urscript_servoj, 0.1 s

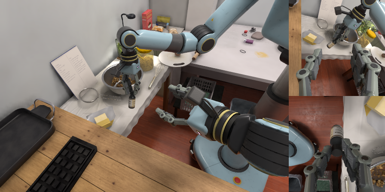R joints 37 4 71 14 -103 136, 583 -232 185, 8 17 -98, 72 -69 -6, 20. L joints 22 -4 101 58 -85 151, 536 16 356, 33 -88 -34, -81 -45 38, 54. Torso joints 499. Camera 667 271 670, -18 -68 -71, -95 31 -5
servoj([0.6537, 0.0653, 1.2456, 0.2363, -1.7967, 2.3725]) # right
rq_move(206) # right
servoj([0.3850, -0.0757, 1.7661, 1.0131, -1.4897, 2.6282]) # left
rq_move(123) # left
set_torso([0.499])

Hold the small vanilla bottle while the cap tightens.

servoj([0.5950, 0.0742, 1.4177, 0.4318, -1.7972, 2.4047]) # right
rq_move(255) # right
servoj([0.3328, -0.0241, 1.7931, 1.2110, -1.4887, 2.6166]) # left
